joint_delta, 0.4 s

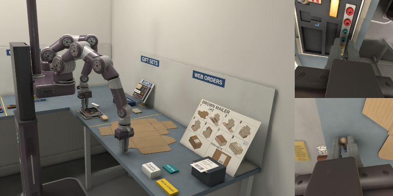R joints 60 54 46 55 -1 25 -158, 269 -559 28, -1 0 -100, 99 15 -1, 17. L joints -20 53 22 124 0 -19 -69, 280 109 64, -1 0 -100, -100 -1 1, 16. Torso joints 829. Base. Camera -346 -1752 742, 51 81 -29, 85 -52 4

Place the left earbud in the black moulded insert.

R481394549588500472746494 L552344458600498596500515 B500500500
